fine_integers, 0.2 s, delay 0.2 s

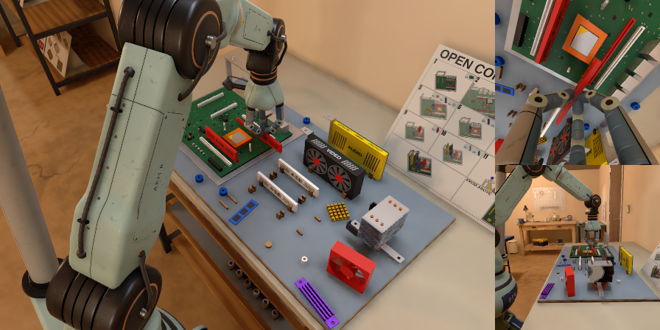R 453 226 90, 0 -1 -100, 100 0 0, 2, tips 0 -13 146, 5 4 146, -6 4 145. Base. Camera -29 -344 726, 42 56 -71, 78 -63 -4
45292,22605,8959,22154,22241,-103,224,0,-1319,14576,535,433,14573,-579,443,14470,0,0,0

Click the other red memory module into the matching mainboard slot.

47370,29613,8241,22169,22262,5,321,0,169,13734,-1287,-725,13154,1049,-583,13236,-2,-7,-1
